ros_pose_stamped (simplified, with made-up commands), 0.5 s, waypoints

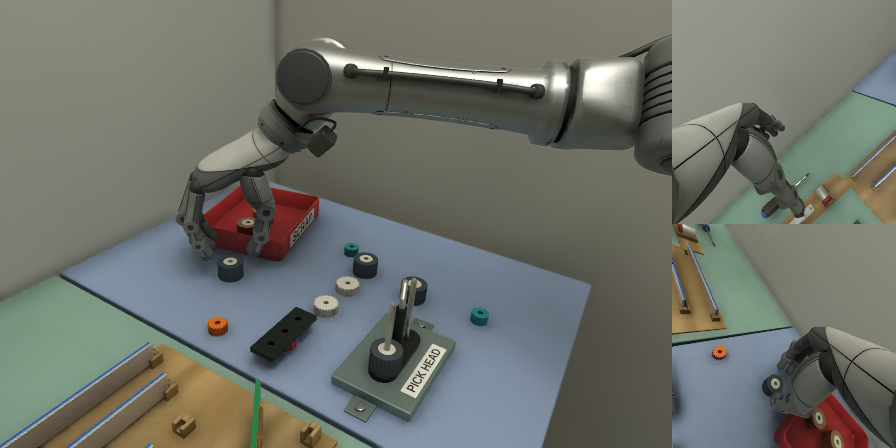R 746 -243 893, 0 0 -100, 71 71 0, 38, tips 14 24 134, 25 77 135, 6 78 135, -11 78 131. L 649 184 1101, 0 0 -100, -100 0 0, 104, tips 9 10 133, 25 -112 135, 6 -113 135, -11 -113 131. Base. Camera 302 77 1220, 58 -67 -48, -74 -67 5
right_pose: {position: {x: 0.7457, y: -0.2434, z: 0.8929}, orientation: {x: -0.382, y: -0.924, z: 0.000, w: 0.000}}
right_gripper: {position: 0.0376}
right_thumb: {thumb_x: 0.0142, thumb_y: 0.0238, thumb_z: 0.1338}
right_index: {index_x: 0.0248, index_y: 0.0774, index_z: 0.1355}
right_middle: {middle_x: 0.0064, middle_y: 0.0777, middle_z: 0.1349}
right_ring: {ring_x: -0.0112, ring_y: 0.0781, ring_z: 0.1313}
left_pose: {position: {x: 0.6489, y: 0.1836, z: 1.1006}, orientation: {x: 0.707, y: -0.707, z: -0.001, w: 0.001}}
left_gripper: {position: 0.1037}
left_thumb: {thumb_x: 0.0088, thumb_y: 0.0099, thumb_z: 0.1331}
left_index: {index_x: 0.0249, index_y: -0.1125, index_z: 0.1348}
left_middle: {middle_x: 0.0065, middle_y: -0.1126, middle_z: 0.1353}
left_ring: {ring_x: -0.0114, ring_y: -0.1133, ring_z: 0.1313}
base: {forward: 0.0000, left: 0.0000, turn_left: 0.000}

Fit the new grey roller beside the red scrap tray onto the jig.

right_pose: {position: {x: 0.7446, y: -0.2414, z: 0.8713}, orientation: {x: -0.382, y: -0.924, z: -0.001, w: 0.000}}
right_gripper: {position: 0.0374}
right_thumb: {thumb_x: 0.0139, thumb_y: 0.0238, thumb_z: 0.1338}
right_index: {index_x: 0.0248, index_y: 0.0775, index_z: 0.1355}
right_ring: {ring_x: -0.0111, ring_y: 0.0780, ring_z: 0.1313}
left_pose: {position: {x: 0.6489, y: 0.1835, z: 1.1006}, orientation: {x: 0.707, y: -0.707, z: -0.001, w: 0.001}}
